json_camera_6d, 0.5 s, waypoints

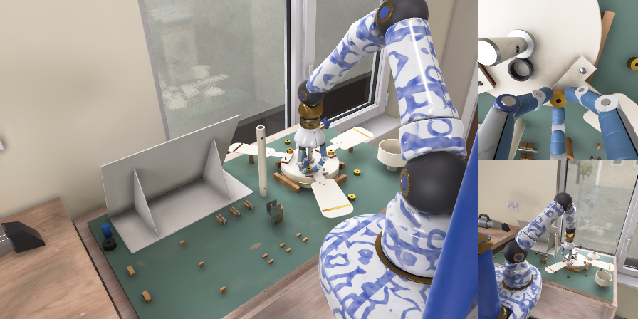R 220 25 1140, 8 85 52, 27 49 -83, 18, tips 0 -17 147, 15 9 147, -15 9 147. Base. Camera 733, -8 -85 -52
{"arm": {"position": [0.220, 0.025, 1.140], "rotation": [0.959, -0.206, 0.192, 0.271, 0.485, -0.831], "gripper": 0.018, "thumb": [0.000, -0.017, 0.147], "index": [0.015, 0.009, 0.147], "middle": [-0.015, 0.009, 0.147]}, "base": [0.000, 0.000, 0.000]}

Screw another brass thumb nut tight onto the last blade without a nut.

{"arm": {"position": [0.220, 0.025, 1.140], "rotation": [0.970, 0.056, -0.238, -0.232, 0.523, -0.820], "gripper": 0.001, "thumb": [0.000, -0.005, 0.141], "index": [0.001, 0.000, 0.138], "middle": [-0.002, 0.002, 0.139]}, "base": [0.000, 0.000, 0.000]}
